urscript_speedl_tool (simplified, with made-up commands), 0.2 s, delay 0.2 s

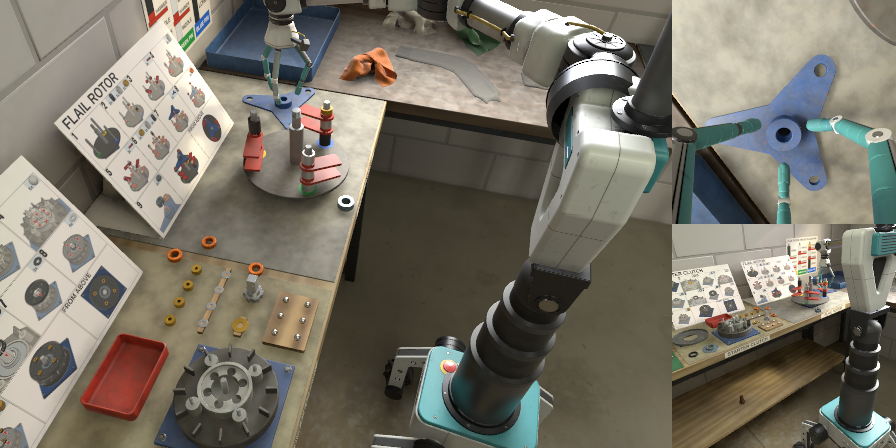R -103 778 1211, 0 100 0, -95 0 -30, 64, tips 0 -38 199, 33 19 199, -33 19 199. Base. Camera 1624, 4 73 68, 100 -5 0

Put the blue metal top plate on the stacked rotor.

speedl(in_tool([0.000, 0.000, 0.005, 0.00, 0.00, 0.00]), a=5)
rq_move(161)
set_thumb([0.000, 0.000, 0.000])
set_index([0.000, 0.000, 0.000])
set_middle([0.000, 0.000, 0.000])
set_base([0.000, 0.000, 0.00])
